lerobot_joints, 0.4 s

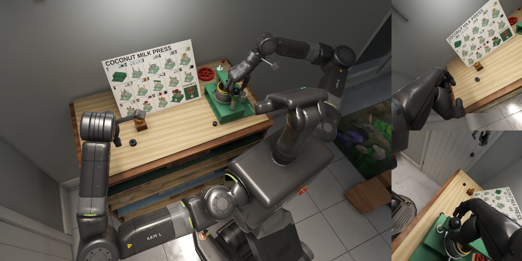R joints 115 61 -94 114 123 -67 -27, 374 -167 214, -1 0 -100, 18 98 0, 35, tips 15 22 124, 24 72 125, 6 72 125, -10 40 65, -22 39 60. L joints 116 80 -69 112 97 -95 24, 372 368 320, -1 0 -100, -98 18 1, 21, tips 17 -22 107, 17 -72 108, 6 -43 74, -10 -40 66, -22 -39 60. Torso joints 295. Base. Camera -113 398 977, 45 -32 -83, -57 -82 1
{"right_j1.pos": 114.9, "right_j2.pos": 61.3, "right_j3.pos": -93.7, "right_j4.pos": 114.3, "right_j5.pos": 123.3, "right_j6.pos": -67.3, "right_j7.pos": -27.5, "right_grip.pos": 37, "right_thumb_x.pos": 14.9, "right_thumb_y.pos": 21.9, "right_thumb_z.pos": 124.4, "right_index_x.pos": 24.0, "right_index_y.pos": 72.4, "right_index_z.pos": 125.0, "right_middle_x.pos": 6.0, "right_middle_y.pos": 71.9, "right_middle_z.pos": 125.5, "right_ring_x.pos": -9.8, "right_ring_y.pos": 40.2, "right_ring_z.pos": 65.1, "right_little_x.pos": -21.5, "right_little_y.pos": 39.2, "right_little_z.pos": 59.6, "left_j1.pos": 116.4, "left_j2.pos": 79.9, "left_j3.pos": -69.5, "left_j4.pos": 111.9, "left_j5.pos": 96.6, "left_j6.pos": -95.4, "left_j7.pos": 23.9, "left_grip.pos": 21, "left_thumb_x.pos": 16.6, "left_thumb_y.pos": -21.9, "left_thumb_z.pos": 106.8, "left_index_x.pos": 16.7, "left_index_y.pos": -71.7, "left_index_z.pos": 107.8, "left_middle_x.pos": 6.2, "left_middle_y.pos": -43.3, "left_middle_z.pos": 74.0, "left_ring_x.pos": -10.0, "left_ring_y.pos": -39.8, "left_ring_z.pos": 65.9, "left_little_x.pos": -21.6, "left_little_y.pos": -38.6, "left_little_z.pos": 59.8, "t1.pos": 295.1, "forward.pos": 0.0, "left.pos": 0.0, "turn_left.pos": 0.0}

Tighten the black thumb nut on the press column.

{"right_j1.pos": 107.6, "right_j2.pos": 48.5, "right_j3.pos": -88.4, "right_j4.pos": 97.2, "right_j5.pos": 137.9, "right_j6.pos": -91.4, "right_j7.pos": -72.0, "right_grip.pos": 37, "right_thumb_x.pos": 14.8, "right_thumb_y.pos": 22.1, "right_thumb_z.pos": 124.4, "right_index_x.pos": 24.0, "right_index_y.pos": 72.3, "right_index_z.pos": 124.9, "right_middle_x.pos": 6.0, "right_middle_y.pos": 72.1, "right_middle_z.pos": 124.7, "right_ring_x.pos": -9.8, "right_ring_y.pos": 40.2, "right_ring_z.pos": 65.3, "right_little_x.pos": -20.9, "right_little_y.pos": 38.9, "right_little_z.pos": 59.4, "left_j1.pos": 116.6, "left_j2.pos": 79.7, "left_j3.pos": -69.3, "left_j4.pos": 111.7, "left_j5.pos": 96.7, "left_j6.pos": -95.8, "left_j7.pos": 23.9, "left_grip.pos": 22, "left_thumb_x.pos": 16.6, "left_thumb_y.pos": -22.0, "left_thumb_z.pos": 106.8, "left_index_x.pos": 17.0, "left_index_y.pos": -72.0, "left_index_z.pos": 107.9, "left_middle_x.pos": 6.3, "left_middle_y.pos": -43.3, "left_middle_z.pos": 74.1, "left_ring_x.pos": -10.1, "left_ring_y.pos": -39.8, "left_ring_z.pos": 65.8, "left_little_x.pos": -21.3, "left_little_y.pos": -38.6, "left_little_z.pos": 59.9, "t1.pos": 293.2, "forward.pos": 0.0, "left.pos": -0.1, "turn_left.pos": 0.0}
